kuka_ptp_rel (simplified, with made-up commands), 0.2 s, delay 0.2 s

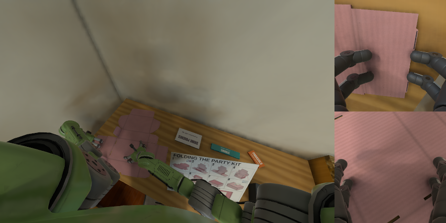R joints -67 -18 54 42 4 -45 113, 309 282 26, 33 56 -76, 86 -51 1, 126, tips 18 -74 147, 18 74 147, -18 74 147, -18 -73 147. L joints 61 15 37 26 36 -103 -120, 314 595 4, 0 -14 -99, 0 99 -14, 51, tips 18 35 132, 18 -33 132, -18 -33 132, -18 34 132. Torso joints 801. Base. Camera 101 13 839, 59 10 -80, 16 -99 0

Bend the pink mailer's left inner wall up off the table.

R: PTP_REL {A1 0.00, A2 -0.06, A3 0.03, A4 0.05, A5 0.01, A6 0.00, A7 -0.01}
R: SET_ring({ring_x 0.0, ring_y -1.3, ring_z 0.0})
L: PTP_REL {A1 -0.22, A2 -1.18, A3 1.14, A4 0.78, A5 0.05, A6 -0.45, A7 -0.07}
L: GRIP(48.2)
L: SET_thumb({thumb_x 0.0, thumb_y -1.1, thumb_z -0.8})
